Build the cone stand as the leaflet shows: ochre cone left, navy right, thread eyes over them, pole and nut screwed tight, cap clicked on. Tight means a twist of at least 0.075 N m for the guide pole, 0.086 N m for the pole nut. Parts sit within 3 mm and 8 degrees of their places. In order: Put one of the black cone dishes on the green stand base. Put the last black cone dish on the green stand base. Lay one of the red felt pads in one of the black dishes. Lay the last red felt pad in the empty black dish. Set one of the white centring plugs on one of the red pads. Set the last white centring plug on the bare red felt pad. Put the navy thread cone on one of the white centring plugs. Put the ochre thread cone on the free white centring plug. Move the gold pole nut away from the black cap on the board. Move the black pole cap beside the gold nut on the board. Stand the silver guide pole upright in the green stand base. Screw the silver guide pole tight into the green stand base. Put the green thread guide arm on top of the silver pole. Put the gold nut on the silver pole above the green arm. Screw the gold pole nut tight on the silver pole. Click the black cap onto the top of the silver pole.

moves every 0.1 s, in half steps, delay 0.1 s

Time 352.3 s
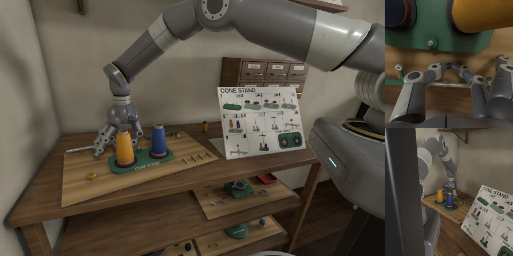C523 R435590412500600500416500446010t500482676i530610669m500515678r470609669e513476371

R473452435500464500500
R461468401499446498500
R454484387501438497500
R454492387500438500500t500504499i500499500m500494498
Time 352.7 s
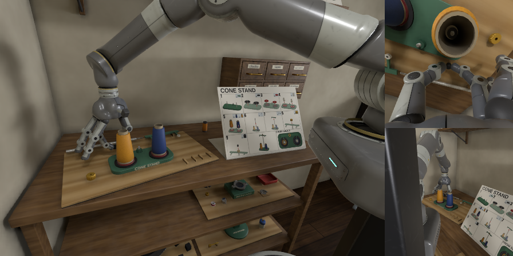C523 R428581396500600500437500422010t500482676i530610668m500515678r470610668e512471366

R454494387500438500500t500505499i500498501r500498501
R455496389500438500500t500505498i500496502m500493497r500496502e480516450
R460504398500444500500t500506498i500495503m500492497r500495503
R466512414500452500500i500494504r500494503
